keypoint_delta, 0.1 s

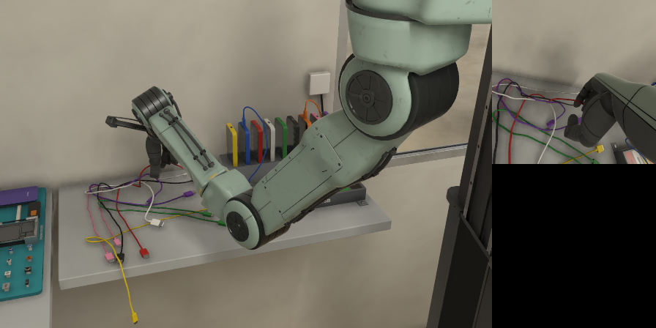R -216 679 1235, -10 99 2, 21 0 98, 9, tips 22 36 128, 23 76 130, 8 52 90, -13 48 80. Camera 1612, 0 47 88, 100 1 0

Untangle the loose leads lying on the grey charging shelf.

R503499502495500499497501499t500501500i500501500m500500500r500500500
